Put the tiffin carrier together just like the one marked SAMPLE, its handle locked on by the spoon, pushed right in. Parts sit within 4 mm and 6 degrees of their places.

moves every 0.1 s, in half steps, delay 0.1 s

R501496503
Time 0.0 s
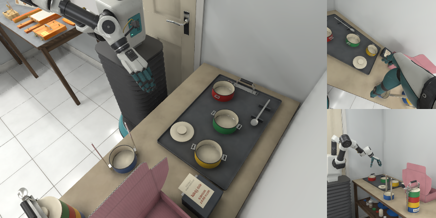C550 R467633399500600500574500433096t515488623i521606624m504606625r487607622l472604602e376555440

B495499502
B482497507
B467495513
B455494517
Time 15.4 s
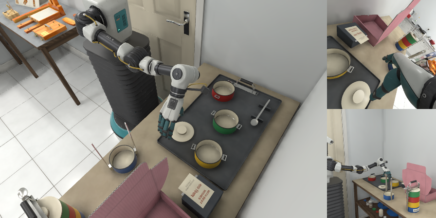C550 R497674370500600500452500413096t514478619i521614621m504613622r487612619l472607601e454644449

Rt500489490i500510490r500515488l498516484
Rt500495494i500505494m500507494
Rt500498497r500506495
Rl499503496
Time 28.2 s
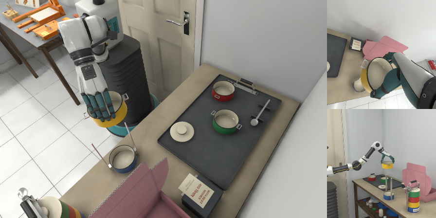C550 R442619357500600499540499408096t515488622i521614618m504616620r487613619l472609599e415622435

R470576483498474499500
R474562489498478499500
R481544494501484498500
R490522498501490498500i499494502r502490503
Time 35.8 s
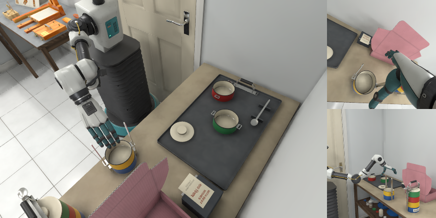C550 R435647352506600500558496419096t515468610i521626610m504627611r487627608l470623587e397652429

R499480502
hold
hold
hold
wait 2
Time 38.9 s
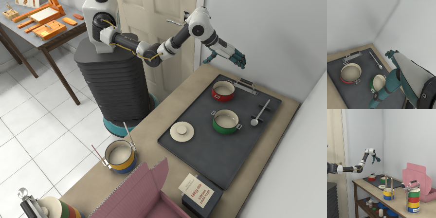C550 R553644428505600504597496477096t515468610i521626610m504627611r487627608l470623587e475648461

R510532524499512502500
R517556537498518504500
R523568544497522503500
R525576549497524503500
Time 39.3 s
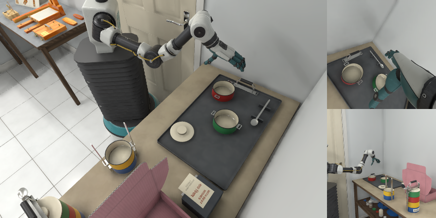C550 R555651432504600503595497469096t515468610i521626610m504627611r487627608l470623587e476654465

R526578552498524504500
R526580552498526504500
R527580550498526504500
R526576548497524501500
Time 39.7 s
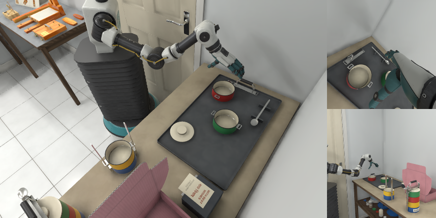C550 R561668442502600501588499453096t515468610i521626610m504627611r487627608l470623587e477664476

R523570544497522501500
R516552535499518502500
R511534524499512502500
R504514512
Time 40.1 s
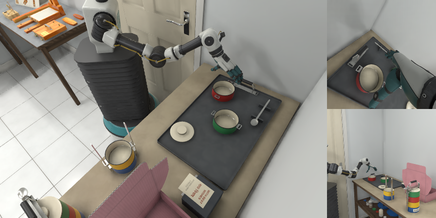C550 R566683450500600500580500439096t515468610i521626610m504627611r487627608l470623587e477669485

R500502506
hold
hold
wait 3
R498496504500502500500
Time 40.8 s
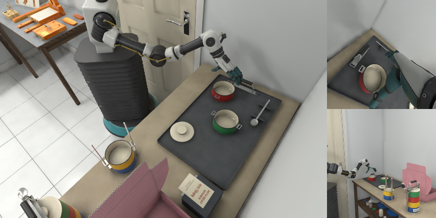C550 R567685452500600500578500438096t515468610i521626610m504627611r487627608l470623587e477669487

hold
hold
R497494501
hold
R496506498i500499501m500499501r500499501l500499501
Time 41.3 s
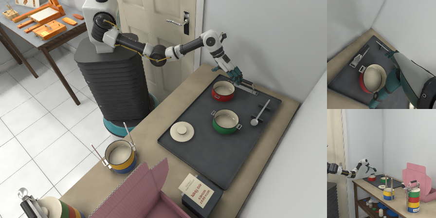C550 R567685452500600500578500437096t515468610i521626610m504627611r487627608l470623587e477669487

R494524493
R492542488t500502501m500499500r500499501
R493550486t500505503i500498501m500498500
R493554491t500500501i500499500m500499500
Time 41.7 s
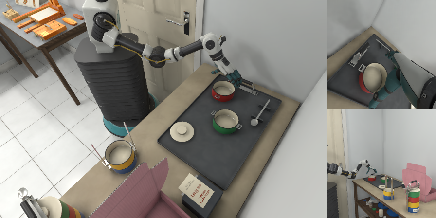C550 R567690450500600500578500437096t515468610i521625611m504626612r487626609l470622588e476671486

R495552496m500500501
R496542500t500504503i500491507m500490508r500494504l502491509
R494530504t500510506i500491508m500490508
R493516506t500507505i500499500m500499500r500495504l501496504
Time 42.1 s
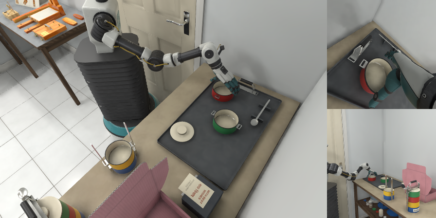C550 R566701449500600500578500437096t515469612i521623612m504624614r487625610l471620589e473676485

Rt501500500i500497502m500497502r500496503l500498502
Rt501498499i500499501m501500500r500496503
Rt500499499i500501499m500501500r500496503
Rt500503502i500502498r500495503l500495504
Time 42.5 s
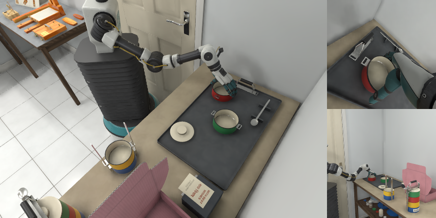C550 R565704449500600500578500437096t515475616i521619617m504618618r488618614l472613596e472678486

Rt500504502r500495503
Rt500504502r500495503
Rt500504502r500501500l500492505
Rt500503502r500501499
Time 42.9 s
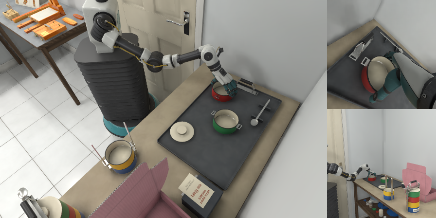C550 R565704449500600500578500437096t515478617i521620615m504620617r487614618l472609599e472678486

Rr500501499
Rt500502501l500502499
Rt500502501
hold
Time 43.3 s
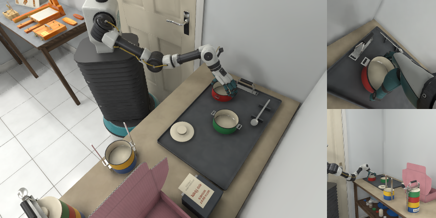C550 R565704449500600500578500437096t515482620i521620615m504620617r487615617l472605602e472678486

Rt500504501i500496502m500496502r500499500l500506496
Rt500501501i500496503m500495503r500495503l500498501
Rt500502502i500496503m500495504l500495503
Rt500499500i500502499m501500500r500501500l500496503
Rt500511503i500497501m500498500l500506496
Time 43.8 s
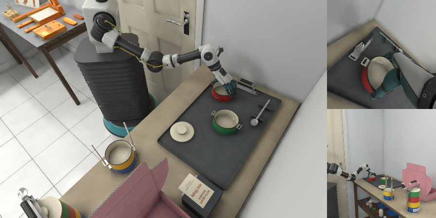C550 R565704449500600500578500437096t515482621i521618617m504617620r487613619l472604603e472678486

Rt500524504i499492503m500496500
Rt500530504i499487504m500492501r501496501
Rt500525504i499487505m500491502r501494502
Ri499486505m500489502r501493502
Rr500495502
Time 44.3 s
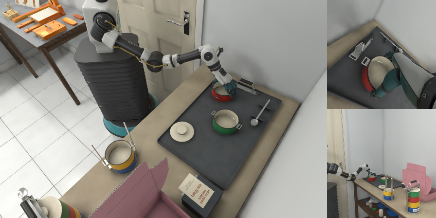C550 R565704449500600500578500437096t515488622i521616617m504617619r487614617l472611598e472678486

hold
Rt500525504m500491503
R497492501
R497472501
R499446502
R499418502
R496404500
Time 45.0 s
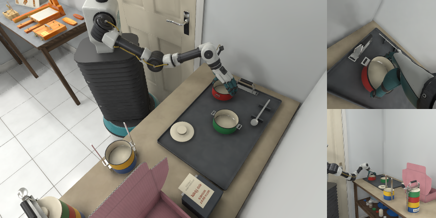C550 R566699449500600500578500437096t516488622i521616617m504616619r487614618l472611598e473676485

R490394492498494499500
R487392486500488500500
R483390478500486500500
R480390474500484500500t498525504i500488505m501491502r501495502
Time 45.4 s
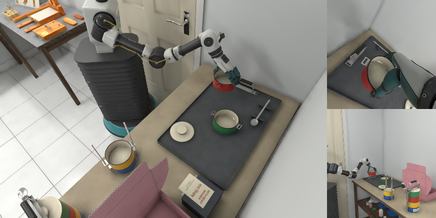C550 R564679447500600500580500440096t516488622i521616617m503616619r487613618l472611598e477668483

R477388471500482500500
R477386473500480500500
R477386473500480500500
R479390474500482500500
